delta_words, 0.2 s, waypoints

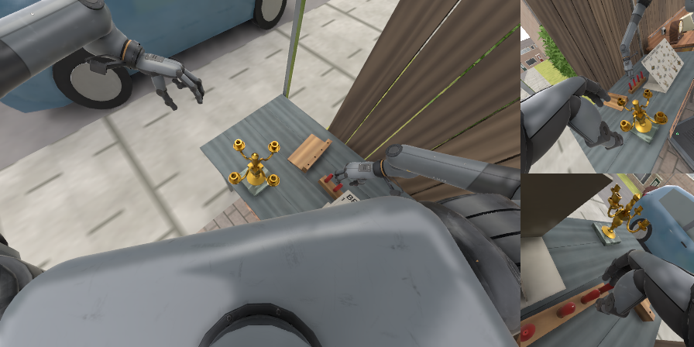R 364 691 268, 0 100 0, -95 0 32, 36, tips 17 20 123, 26 73 125, 6 73 124, -13 40 67. L -223 388 410, 23 95 -21, -96 20 -19, 67, tips 17 -5 124, 27 -88 125, 6 -88 125, -13 -41 67. Base. Head -11 66. Camera 835, 0 91 41, 100 0 0

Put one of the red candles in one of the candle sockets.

R left 1 down 8 near 1 close 1t500500500i500500500m500500501r500500499 L right 0 open 1t500500500i500500500m500500500r500500500 B500500500
